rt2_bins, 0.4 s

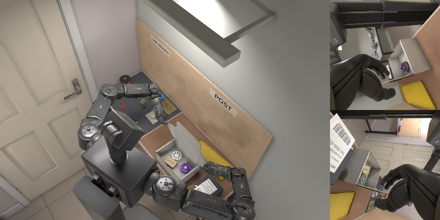R 422 -258 204, 57 52 -64, -67 74 1, 29, tips 12 18 104, 20 61 105, 5 60 106, -8 34 55, -18 33 50. L 525 107 205, 22 -73 -65, 96 28 0, 29, tips 13 -19 105, 20 -60 105, 5 -60 105, -8 -33 56, -17 -33 50. Base. Camera -267 -473 1644, 47 35 -81, 59 -81 -1

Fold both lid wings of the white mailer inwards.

0 131 143 113 128 128 128 196 128 132 128 128 124 128 128 124 128 128 128 128 128 128 128 124 113 114 128 128 128 200 128 123 128 128 133 128 128 131 128 128 128 128 128 128 128 128 128 128
